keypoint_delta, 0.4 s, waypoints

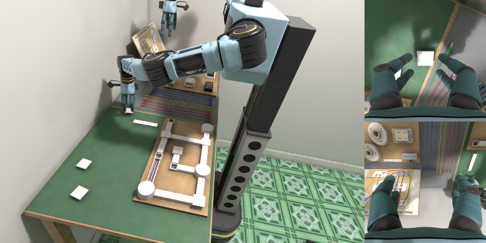R -38 297 1123, 0 100 0, -15 0 -99, 112, tips 19 -66 131, 19 66 131, -19 66 131, -19 -66 131. L -204 610 876, 0 100 0, -12 0 99, 49, tips 19 32 131, 19 -32 131, -19 -32 131, -19 32 131. Base. Camera 658, 6 62 79, 99 -10 0

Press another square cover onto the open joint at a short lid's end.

R500500500500500500500500500 L500528500501501504502501495t500500500i500500500m500500500r500500500 B501499500
